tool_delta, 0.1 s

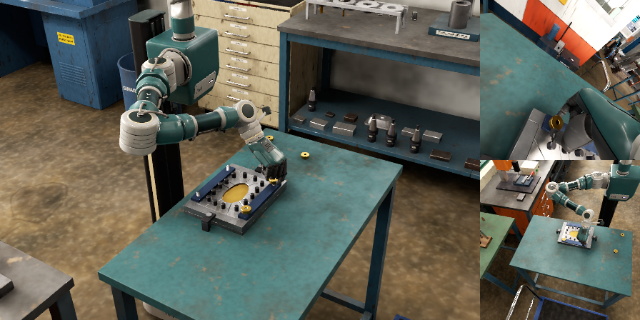R 76 932 1363, 0 100 1, 79 0 -61, 11, tips 15 29 124, 15 65 125, 6 45 63, -10 43 56, -22 42 51. Base. Camera 993, -1 53 85, 100 3 0

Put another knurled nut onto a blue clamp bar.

R501501500500499561489t502516495i502484495m500500500r500500500l500500500 B500500500
